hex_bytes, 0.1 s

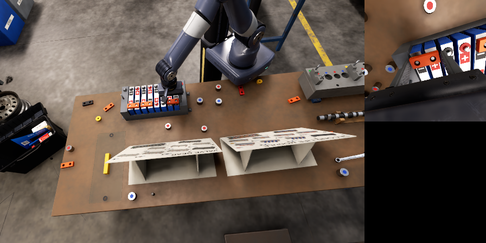R -101 790 510, 0 100 0, -100 0 -9, 67. Base. Camera 1756, -6 90 44, 100 7 0

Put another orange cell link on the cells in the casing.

8007FC7CA80080080063B800800800
